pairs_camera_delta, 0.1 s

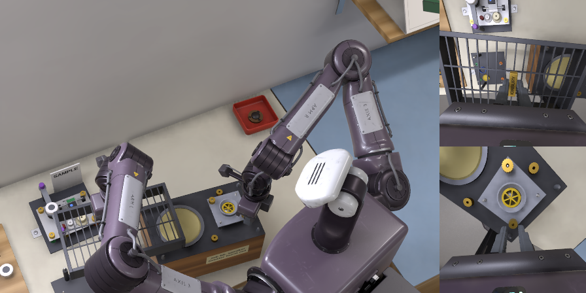R 78 178 1872, -7 57 82, 42 -73 54, 21. L -243 182 1761, -6 58 81, 94 -24 24, 14. Base. Camera 1802, 7 -57 -82

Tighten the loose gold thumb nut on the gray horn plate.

R: position x=-5 y=-10 z=+6 rotation rx=-0.1 ry=+0.1 rz=+0.1 | L: position x=+2 y=+0 z=-3 rotation rx=+0.1 ry=-0.1 rz=+0.1 grip=-14 | base forward=+0 left=+0 turn_left=+0.0
